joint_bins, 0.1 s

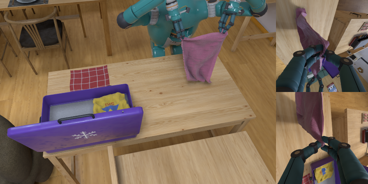R joints 136 77 -48 99 -77 103 -119, 511 -186 388, 47 24 -85, 88 -7 47, 0, tips 0 -8 146, 12 5 148, -12 3 146. L joints 135 62 -44 99 -83 98 74, 511 65 390, 47 -37 -80, 88 9 47, 0, tips 0 7 145, 12 -4 146, -12 -3 147. Torso joints 333. Base. Camera 1362 -614 1097, -60 14 -79, 22 98 1

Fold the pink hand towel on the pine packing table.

134 130 123 127 124 123 124 0 128 128 128 128 128 128 128 128 128 133 126 127 126 122 128 126 0 128 128 128 128 128 128 128 128 128 127 128 128 128
